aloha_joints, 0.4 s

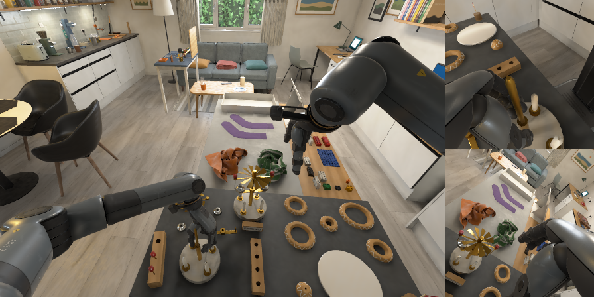R joints 66 57 -36 110 -121 96 -126, 539 -91 484, 0 0 -100, 100 0 0, 96, tips 17 -13 122, 29 106 123, 6 107 125, -18 107 121. L joints 42 47 -60 89 95 -77 -45, 447 153 118, -40 22 -89, 7 97 21, 25, tips 16 -26 123, 25 -67 124, 6 -68 125, -13 -40 66. Torso joints 844. Base. Camera 136 15 792, 78 14 -62, 17 -98 0
[0.725, 0.820, -1.046, 1.552, 1.664, -1.338, -0.785, 0.26, 0.016, -0.026, 0.123, 0.025, -0.067, 0.124, 0.006, -0.068, 0.125, -0.013, -0.040, 0.066, 1.144, 0.992, -0.624, 1.916, -2.105, 1.682, -2.197, 1.00, 0.017, -0.013, 0.122, 0.029, 0.106, 0.123, 0.006, 0.107, 0.125, -0.018, 0.107, 0.121, 0.844, 0.000, 0.000, 0.000]

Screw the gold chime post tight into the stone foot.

[0.551, 1.003, -0.980, 1.773, 1.562, -0.975, -0.247, 0.27, 0.016, -0.026, 0.123, 0.025, -0.068, 0.125, 0.006, -0.068, 0.125, -0.013, -0.041, 0.066, 1.142, 0.992, -0.624, 1.914, -2.105, 1.680, -2.199, 1.00, 0.017, -0.013, 0.122, 0.029, 0.106, 0.124, 0.006, 0.107, 0.125, -0.018, 0.107, 0.121, 0.844, 0.000, 0.000, 0.000]
